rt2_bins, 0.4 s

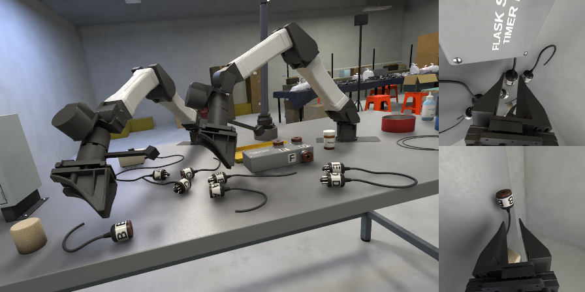R 700 -171 51, 72 37 -58, 46 37 81, 28. L 430 -12 43, 59 5 -80, 67 53 53, 29. Camera 977 197 250, -89 -38 -26, -36 92 -12

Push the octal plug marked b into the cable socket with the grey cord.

0 129 128 127 128 127 128 160 129 126 126 126 126 128 157
